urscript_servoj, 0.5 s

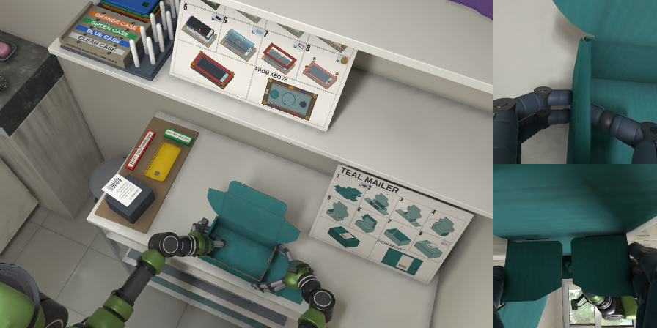R joints 12 2 73 74 -54 155, 524 -104 38, 2 87 -50, -100 0 -4, 126, tips 0 -88 137, 12 69 146, -12 68 149. L joints -6 -6 90 51 -53 57, 564 108 27, 67 -4 -74, -4 -100 1, 4, tips 0 12 127, 12 -9 129, -12 -10 129. Torso joints 721. Base. Camera 100 -142 1407, 48 15 -87, 39 -92 5
servoj([0.2038, 0.0395, 1.2782, 1.2953, -0.9440, 2.7044]) # right
rq_move(0) # right
set_thumb([0.000, -0.088, 0.137]) # right
set_index([0.012, 0.069, 0.146]) # right
set_middle([-0.012, 0.068, 0.149]) # right
servoj([-0.1006, -0.0974, 1.5623, 0.8926, -0.9173, 0.9907]) # left
rq_move(246) # left
set_thumb([0.000, 0.012, 0.127]) # left
set_index([0.012, -0.009, 0.129]) # left
set_middle([-0.012, -0.010, 0.129]) # left
set_torso([0.721])
set_base([0.000, 0.000, 0.0000])

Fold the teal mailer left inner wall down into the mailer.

servoj([0.1979, 0.0410, 1.2752, 1.2946, -0.9429, 2.7032]) # right
rq_move(7) # right
set_thumb([0.000, -0.082, 0.140]) # right
set_index([0.012, 0.068, 0.147]) # right
set_middle([-0.012, 0.062, 0.151]) # right
servoj([-0.1019, -0.0999, 1.5701, 0.8951, -0.9221, 0.9962]) # left
rq_move(255) # left
set_thumb([0.000, 0.000, 0.119]) # left
set_index([0.012, 0.004, 0.121]) # left
set_middle([-0.012, 0.004, 0.121]) # left
set_base([0.000, 0.000, -0.0001])
